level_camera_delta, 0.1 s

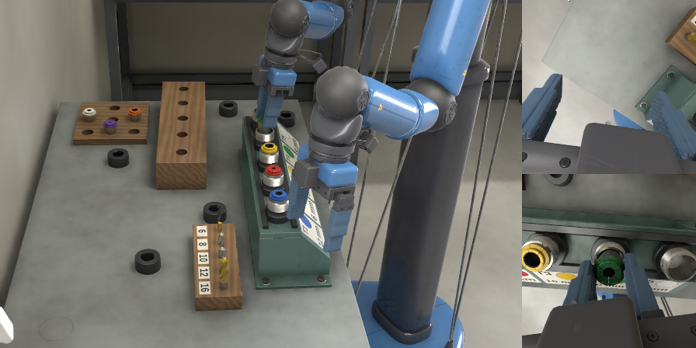R 39 763 1397, -16 98 -6, -35 0 94, 32. L 109 705 941, -12 98 -14, -50 6 86, 94. Base. Camera 947, 2 54 84, 100 -4 0

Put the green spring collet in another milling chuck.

R500513500500500500489 L500500500 B500500500
